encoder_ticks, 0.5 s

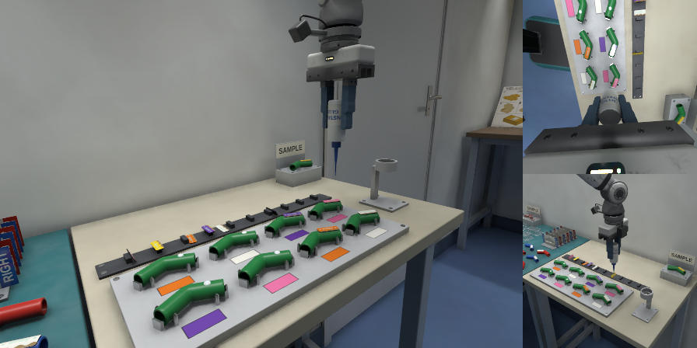R joints 11 23 109 1 48 -115, 541 -93 194, 0 1 -100, 97 23 0, 31. Torso joints 510. Camera 113 238 235, 89 -37 -25, -39 -92 -4
2175,2305,3289,2055,2599,739,31,510

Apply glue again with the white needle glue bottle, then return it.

2324,2366,3144,2049,2682,594,30,510
